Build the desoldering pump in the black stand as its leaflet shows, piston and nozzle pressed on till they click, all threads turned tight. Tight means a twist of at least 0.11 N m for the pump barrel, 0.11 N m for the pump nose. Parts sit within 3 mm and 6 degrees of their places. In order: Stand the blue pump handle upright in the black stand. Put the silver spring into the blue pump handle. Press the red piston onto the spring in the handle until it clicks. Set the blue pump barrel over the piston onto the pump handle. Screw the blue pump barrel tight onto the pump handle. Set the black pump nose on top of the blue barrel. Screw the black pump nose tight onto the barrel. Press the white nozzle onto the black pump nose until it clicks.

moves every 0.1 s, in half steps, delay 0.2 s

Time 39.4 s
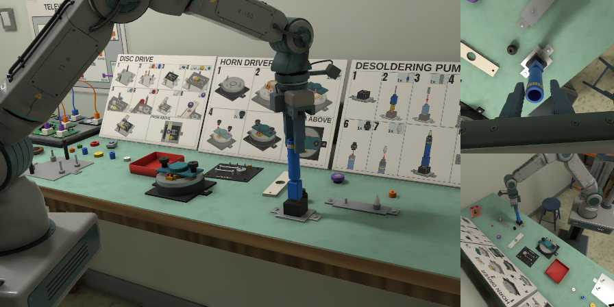C519 R527592521500600500529500404038e454504483

R499500501500500500478
R499500504
R497500506500526500500
R497500503500574500500
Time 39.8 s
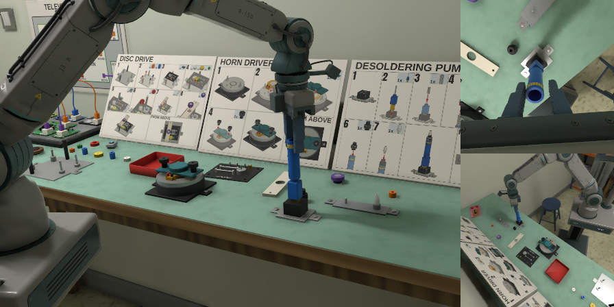C519 R527592522500600500527500404024e454504483

R499500501500606500500
R499500501500616500500
R500500500501618501500
R500500500501618501500
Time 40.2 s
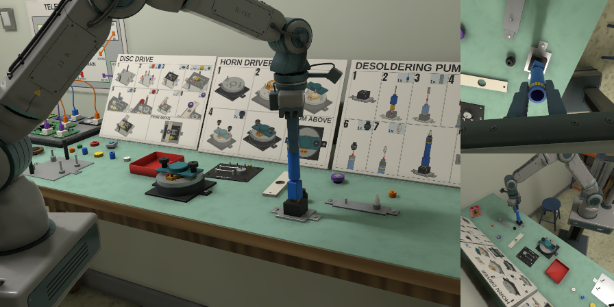C519 R527592522500600500462500407024e452502488

R500500500500618500500
R499500501500618500500
R500500500500618500500
R501500501500618500500
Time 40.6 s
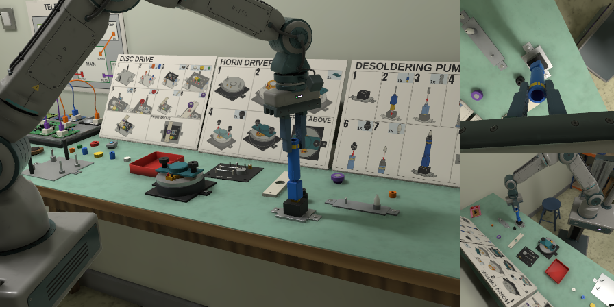C519 R527592522500600500402500481024e450501495

R501500501500618500500
R503500500501618499500
R501500499501618499500
R501500499500618497500e493498521
